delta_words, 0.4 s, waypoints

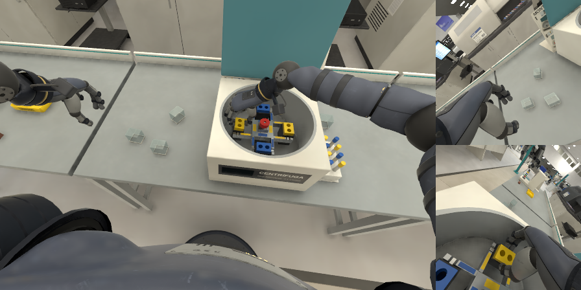R 77 517 414, 0 100 0, -99 0 12, 32, tips 14 23 124, 24 70 125, 6 70 125, -10 43 56, -22 41 51. L -342 387 342, 0 100 0, -6 0 -100, 44, tips 15 -17 124, 24 -76 126, 7 -76 125, -10 -40 66, -21 -39 59. Base. Camera 665, 0 85 53, 100 0 0

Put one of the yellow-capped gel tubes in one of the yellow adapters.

R right 1 up 23 open 11t500495500i500506500m500506500r500499505l500498505 L near 1 close 1t500500500i500500500m500501500r500500500l501500500 B500500500
